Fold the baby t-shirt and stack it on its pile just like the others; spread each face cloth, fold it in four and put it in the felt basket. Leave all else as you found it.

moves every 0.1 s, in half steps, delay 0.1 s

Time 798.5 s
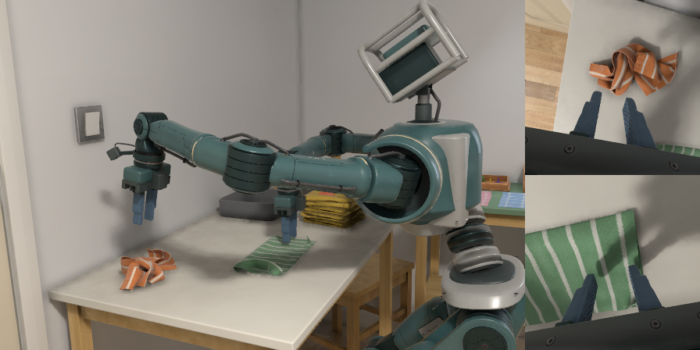C511 R516612590500600500538500592042e556553654 L431578531482598509544500590030e494540474

R500516500
R500514500
R500514500
R500514500
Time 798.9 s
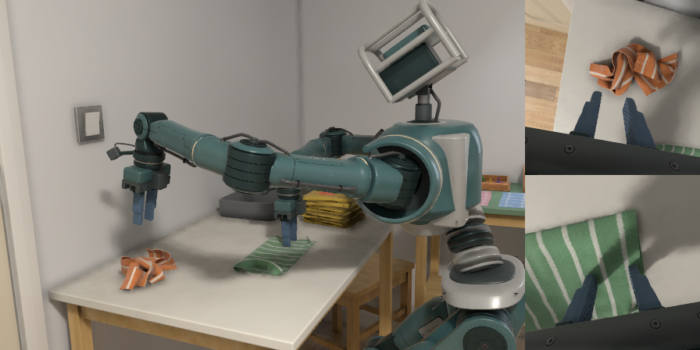C511 R516615590499600501538500592042e556554654 L431578531482598509544500590030e494540474

R500512500
R500510500
R500508500
R500508500500500500493
R499506498
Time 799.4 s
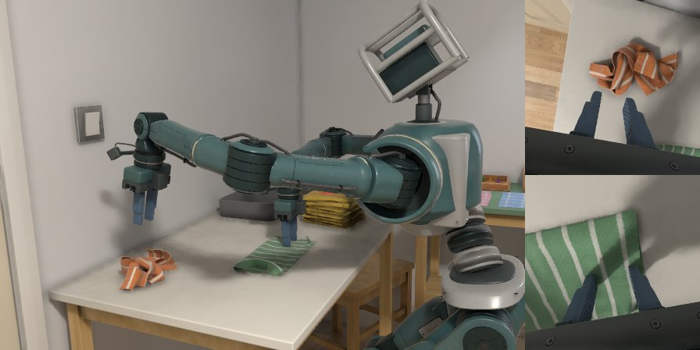C511 R516615590500600501538499592042e556554654 L431578531481598509544500590030e494540474

R497506497499500498490
R498506494
R498506494500500500493
R498506494
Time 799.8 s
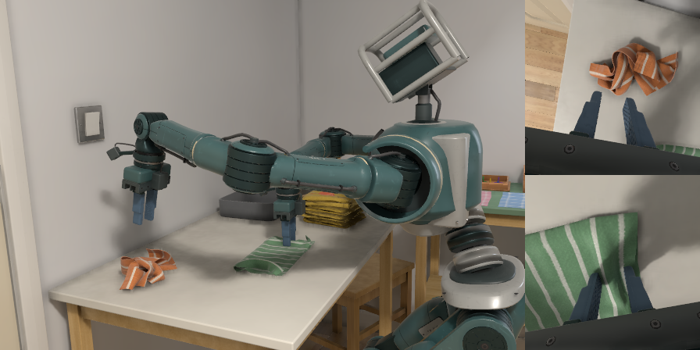C511 R516615590500600501538499592031e556554654 L431578531481598509544500590030e494540474

R498506494500500500494
R498506494
R498506494498500501494
R499506493
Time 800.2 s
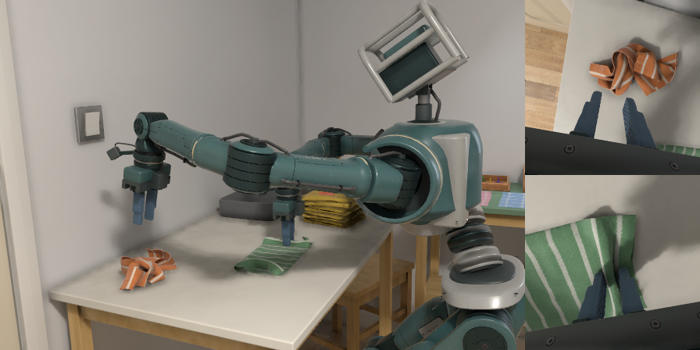C511 R515615589500600501538499592018e555554652 L431578531481598509544500590030e494540474

R499508493499500498494
R498508491499500498494
R499506493500500500495
R499506496500500500495
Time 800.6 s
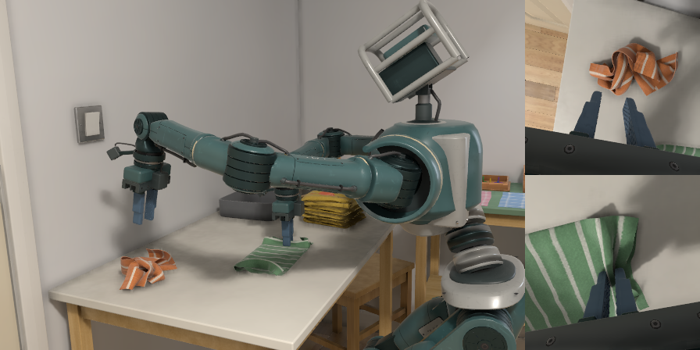C511 R515615587500600501538499592009e554554652 L431578531481598509544500590030e494540474

hold
hold
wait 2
R499496496
R496484493500500497500
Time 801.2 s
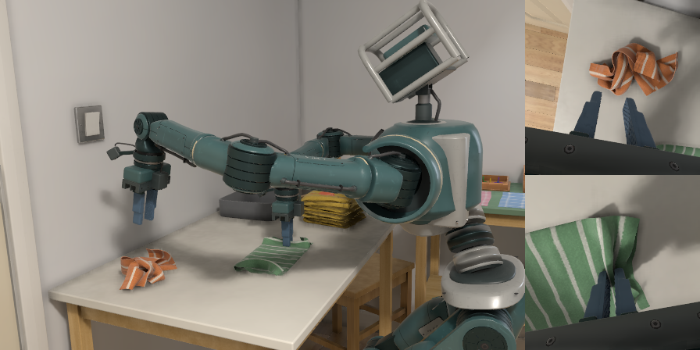C511 R515615587500600501538499592008e554554651 L431578531481598509544500590030e494540474

R497472490
R494466487503500497500
R491466484
R490468479
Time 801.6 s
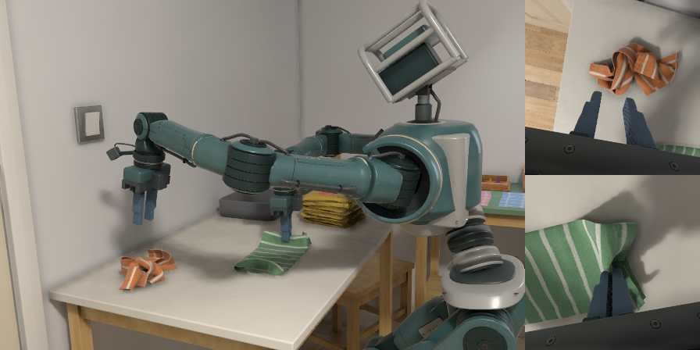C511 R514609584502600502538497592003e551551647 L431578531482598509544500590030e494540474

R491470476502500499500
R490470472
R488472471
R487474469
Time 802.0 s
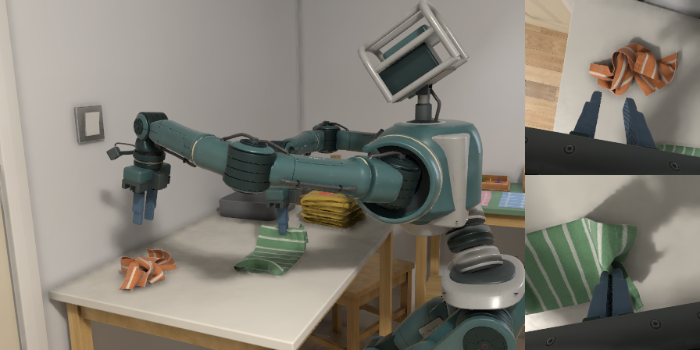C511 R512603580502600503538496592003e549548643 L431578531482598509544500590030e494540474

R486478468
R486480468
R487484469503500500500
R488488473
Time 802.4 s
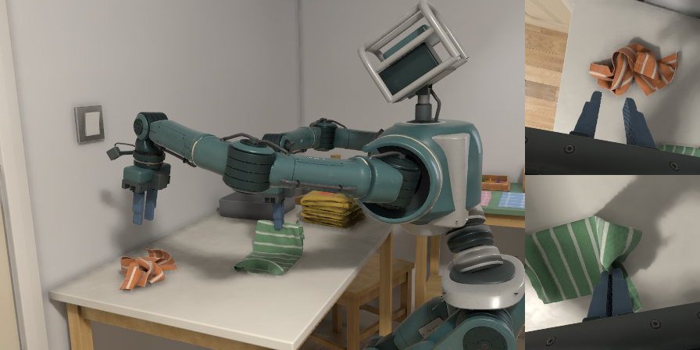C511 R509598573502600503538496592003e545546637 L431578531482598509544500590030e494540474

R493494485500500500500
R498498494
hold
hold
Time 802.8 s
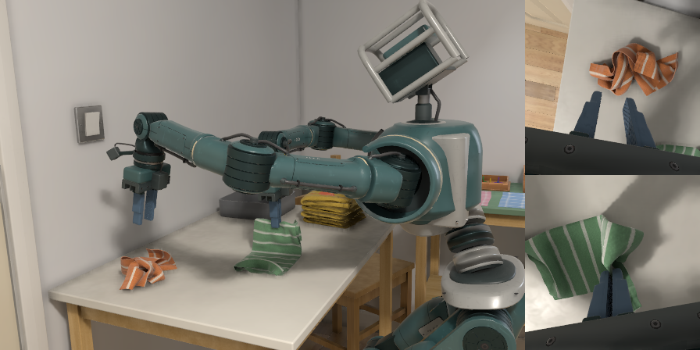C511 R507597569503600504538495592003e544544632 L431578531482598509544500590030e494540474

hold
hold
hold
hold
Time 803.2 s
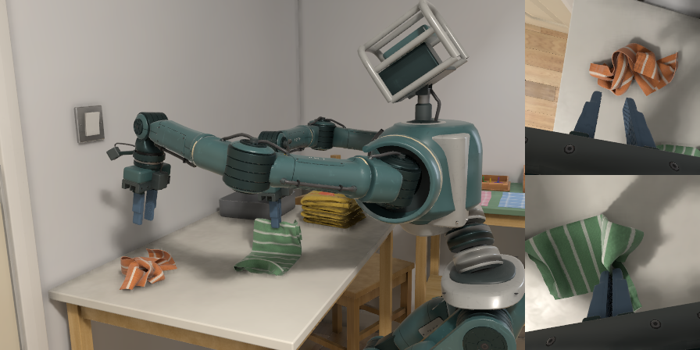C511 R507597569502600504538495592003e544544632 L431578531482598509544500590030e494540474

R494502487
R488502473
R483504465
R482506463
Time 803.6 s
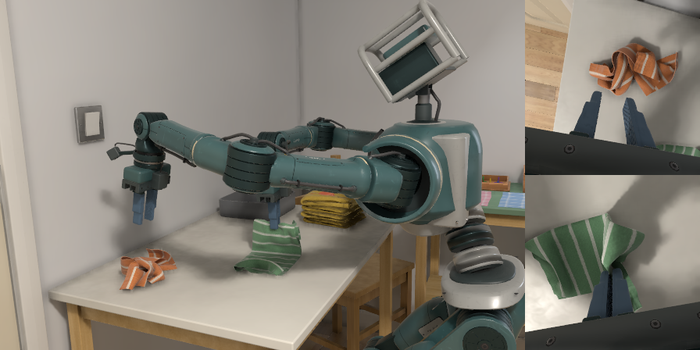C511 R506597566503600504538495592003e543545629 L431578531482598509544500590030e494540474

R483510462500498500500
R485514460
R483516462501498502500
R484518466
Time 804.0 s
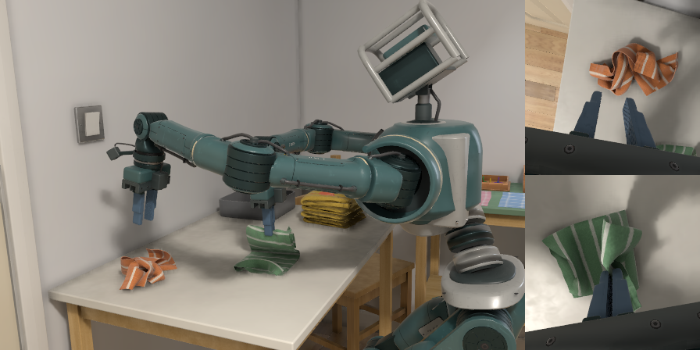C511 R502599558503600504537495593003e540546621 L431578531482598509544500590030e494540474

R487520469
R490524472
R492530475
R493532480
